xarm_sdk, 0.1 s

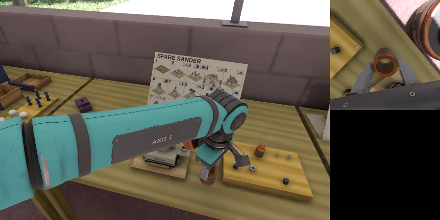R 519 -300 940, 0 0 -100, -94 35 0, 48. Camera 138 -316 1434, 73 32 -60, 41 -91 1
arm.set_servo_cartesian([519.1, -300.3, 940.5, -179.9, -0.2, -110.4])
arm.set_gripper_position(374)

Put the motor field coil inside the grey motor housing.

arm.set_servo_cartesian([545.7, -225.8, 1000.4, -179.9, -0.1, -110.4])
arm.set_gripper_position(296)
